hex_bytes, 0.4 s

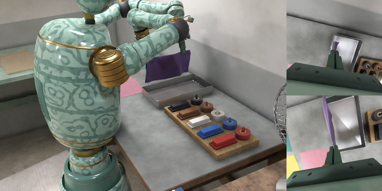R -1 499 1378, 24 97 10, 40 0 -91, 2. L 164 501 1451, 16 98 7, 40 0 -91, 2. Base. Camera 689, -3 45 89, 100 8 0

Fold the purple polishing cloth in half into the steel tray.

8007FC801800800800FCA8007FC800800800800FB6800731800
